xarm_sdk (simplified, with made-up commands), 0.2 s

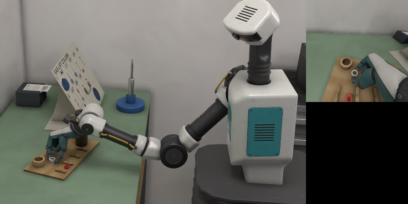R 682 -170 823, 22 36 -91, 85 -53 0, 8, tips 16 30 124, 16 62 125, 7 43 71, -10 40 63, -21 39 56. Base. Camera 282 1217 1692, 3 -91 -41, -100 -6 5
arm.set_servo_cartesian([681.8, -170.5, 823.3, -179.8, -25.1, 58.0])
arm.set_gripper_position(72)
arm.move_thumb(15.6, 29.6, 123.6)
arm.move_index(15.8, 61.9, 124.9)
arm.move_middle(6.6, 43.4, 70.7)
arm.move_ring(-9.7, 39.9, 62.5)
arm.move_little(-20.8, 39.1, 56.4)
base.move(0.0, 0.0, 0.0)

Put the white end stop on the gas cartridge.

arm.set_servo_cartesian([681.9, -170.6, 823.0, -179.9, -25.1, 58.0])
arm.set_gripper_position(46)
arm.move_thumb(15.7, 31.4, 123.5)
arm.move_index(15.9, 59.9, 124.5)
arm.move_middle(6.6, 43.4, 68.4)
arm.move_ring(-9.7, 41.0, 60.6)
arm.move_little(-20.2, 40.1, 55.1)
